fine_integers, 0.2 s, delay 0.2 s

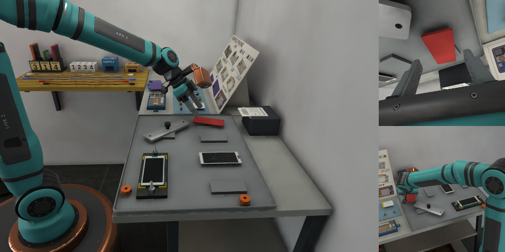R 652 131 65, 54 -26 -80, 44 90 0, 68. Camera 404 -705 473, 22 85 -49, 97 -23 3
65183,13050,6524,5705,24466,-1881,6815

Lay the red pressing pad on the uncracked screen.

67985,11688,4674,5698,24474,-1880,6815
